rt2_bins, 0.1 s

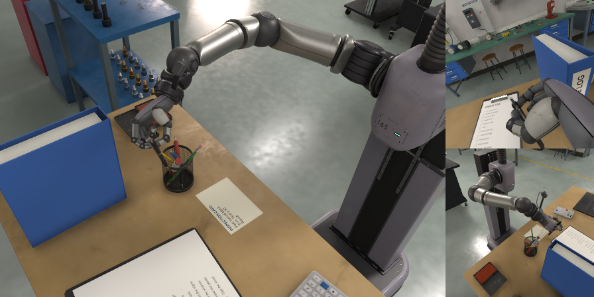R 680 -210 249, 32 83 -46, 85 -47 -24, 1, tips 15 28 90, 16 46 91, 5 37 54, -8 35 48. Camera 944 318 844, -45 -54 -71, -79 62 3

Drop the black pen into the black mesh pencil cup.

0 120 117 133 136 115 129 255 128 128 128 128 128 128 128 128 128 128 128 128
